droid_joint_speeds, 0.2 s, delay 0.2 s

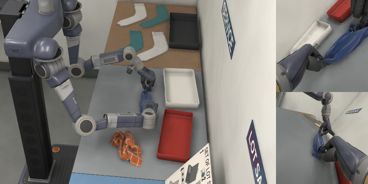R joints 29 41 -64 55 104 -67 -92, 506 -14 818, 2 47 -88, 3 88 47, 0, tips 15 42 124, 16 52 126, 6 44 67, -10 42 60, -21 40 54. L joints -16 9 19 97 6 -68 -15, 502 184 817, 2 0 -100, -98 17 -2, 0, tips 15 -36 125, 17 -51 125, 6 -45 63, -10 -43 56, -22 -42 51. Torso joints 605. Base. Camera 509 -1517 2175, -3 78 -63, 100 7 4

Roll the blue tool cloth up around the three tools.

[-0.08, 0.16, -0.18, 0.18, -0.35, 0.13, 0.51, 0.92, -0.002, -0.028, 0.001, -0.008, 0.036, 0.000, 0.000, 0.000, 0.000, 0.000, -0.001, 0.007, -0.001, 0.000, 0.005, 0.00, 0.00, 0.00, 0.00, 0.00, 0.00, 0.00, 1.00, 0.000, 0.000, 0.000, 0.000, 0.000, 0.000, 0.000, 0.000, 0.000, 0.000, 0.000, 0.000, 0.000, 0.000, 0.000, 0.000, 0.000, 0.000, 0.00]
